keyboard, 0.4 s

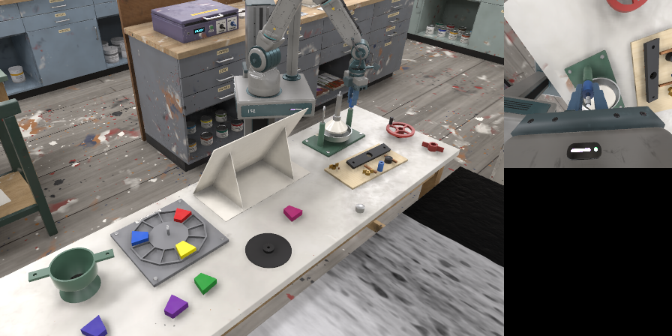R 425 796 1611, 0 100 -1, 37 -1 -93, 18. Base. Camera 952, 0 58 82, 100 0 0

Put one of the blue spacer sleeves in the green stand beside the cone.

> f10 x18
